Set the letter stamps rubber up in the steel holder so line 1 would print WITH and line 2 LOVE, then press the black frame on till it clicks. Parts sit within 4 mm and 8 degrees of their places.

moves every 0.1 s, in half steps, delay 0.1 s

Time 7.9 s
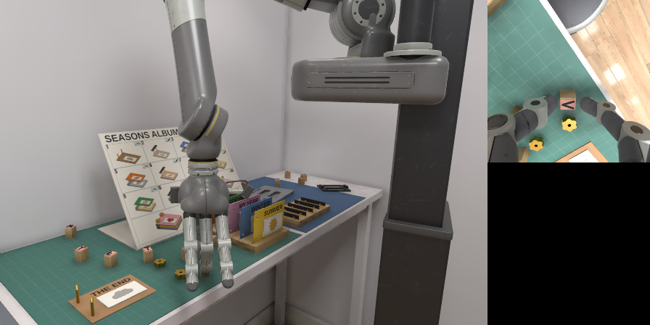C512 R482588412501600495519495402029t500473676i530622659m500525678r470622659e474427453

Rm500495500
Rt500505500m500495500
Rt500503499i500499501m500494498r500499501
Rt500507497i500494505m500488495r500494505
R500498500t500510496i500493506m500482493r500493506
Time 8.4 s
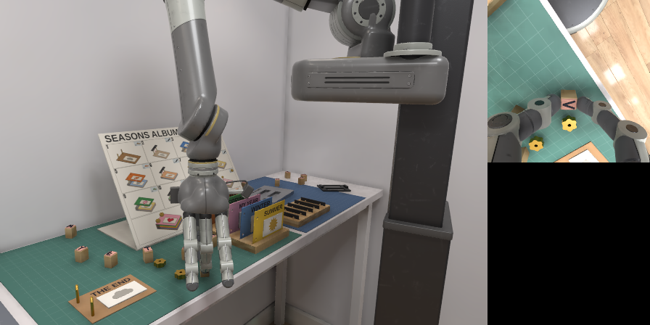C512 R482588412501600495519495402019t500478676i530624657m500520678r470624657e474427453

R500492500500502500500i500492506m500484493r500492506
R501472504t500511497i500492506m500484494r500492506
R500448516500506500500t500511496i500492506m500484494r500492506
R504426543502518499500i500492505r500492505
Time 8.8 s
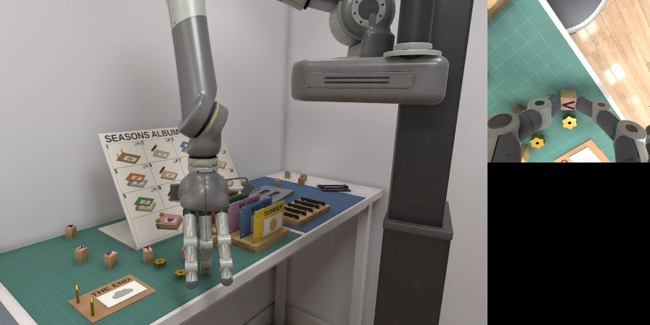C512 R482585413501600495518495402016t500478675i530615664m500518677r470615664e475424453

R507414572503528497500i500492505r500492505
R513418591503536497500i500492505r500492505
R520428603502540496500i500492505r500492505
R528442609501544494500i500492504r500492504
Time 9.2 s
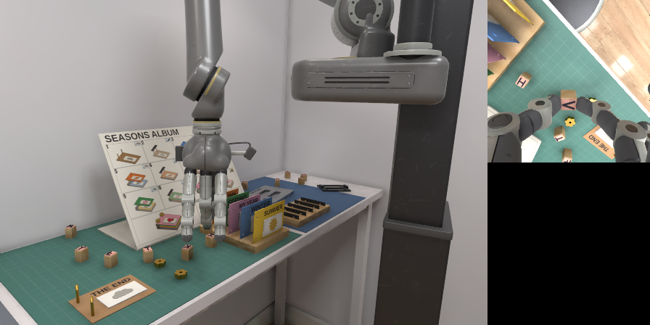C512 R483567427501600497499497400016t500479675i530605671m500519678r470605671e487405462

R535454614501546494500
R543466615499548493500i500495502r500495502
R549476613498548494500
R552488607496544495500
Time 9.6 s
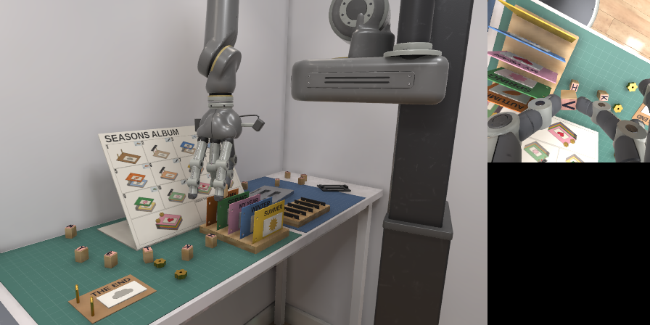C512 R491556452503600496464497407016t500479675i530597675m500519678r470597675e503393480

R552498597495540497500
R556504596496542498500
R565508604494546499500e566500565
R565508594493544501500e572504565
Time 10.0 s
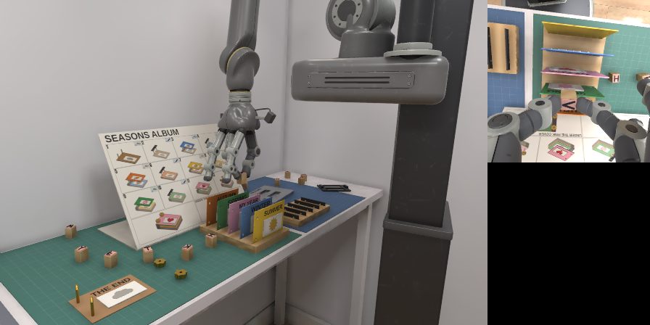C512 R501555472503600491439495421016t500479675i530596676m500519678r470596676e517390496

R561508580494540502500
R554508569497536503500
R553508565498534504500e572508547
R556510565498536504500e580510543
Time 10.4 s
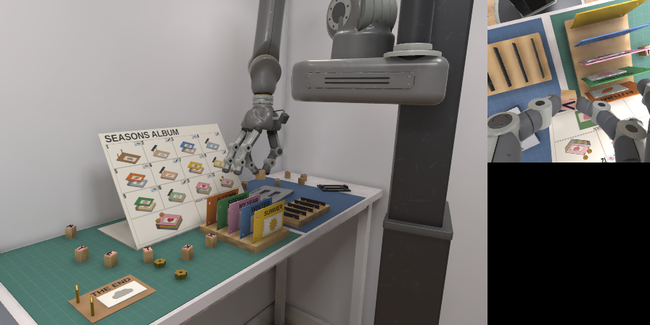C512 R514557491498599485417490446016t500479675i530596676m500519678r470596676e534392511

R556510565498538504500e591514541
R561516574499544506500e603518540
R567524590501556507500e610526539
R559536599504564505500
